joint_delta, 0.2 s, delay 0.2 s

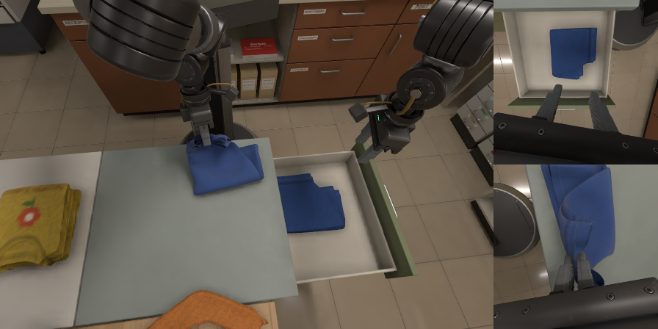R joints 103 -13 -126 143 -72 -29 -23, 332 -102 938, 30 -3 -95, 95 -9 31, 7. L joints 105 32 -110 100 -72 13 40, 536 225 1022, -2 -8 -100, -88 47 -3, 44. Torso joints 795. Base. Camera 719 -149 1523, -42 19 -89, 36 93 3

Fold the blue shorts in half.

R431413418478455422609493 L500499500499500500500500 B500500500
